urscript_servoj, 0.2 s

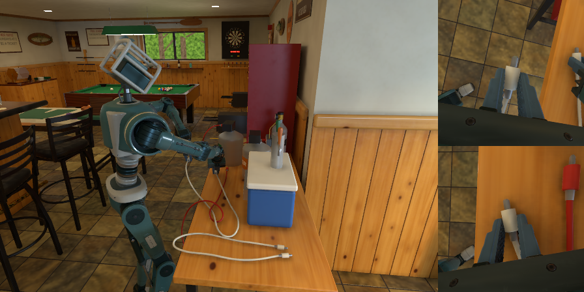R joints 60 -9 -89 35 80 -45 -27, 548 125 818, 17 42 -89, 93 -37 0, 18. L joints 88 30 -117 120 61 -89 151, 380 166 933, 25 35 -90, 82 -58 0, 18. Torso joints 486. Base. Camera -208 -1269 1605, 46 81 -36, 87 -49 -1
servoj([1.0543, -0.1622, -1.5469, 0.6178, 1.3918, -0.7880, -0.4648]) # right
rq_move(212) # right
servoj([1.5363, 0.5228, -2.0370, 2.0949, 1.0597, -1.5579, 2.6393]) # left
rq_move(214) # left
set_torso([0.486])
set_base([0.000, 0.000, 0.0000])

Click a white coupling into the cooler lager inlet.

servoj([1.0572, -0.1560, -1.5486, 0.6300, 1.3886, -0.7899, -0.4562]) # right
rq_move(255) # right
rq_move(254) # left
set_base([0.000, 0.000, 0.0001])
